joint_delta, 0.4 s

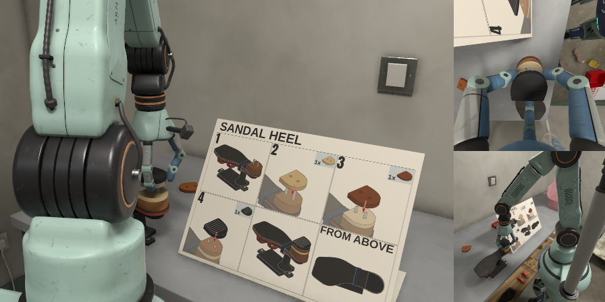R joints -10 6 134 -2 36 -119, 323 58 158, 0 -1 -100, -65 76 -1, 49, tips 0 -32 146, 29 16 146, -29 17 146. Torso joints 309. Base. Camera -429 -278 497, 92 22 -32, 24 -97 1

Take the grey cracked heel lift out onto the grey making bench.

R500485493501523499485t500529487i465481480m534479479
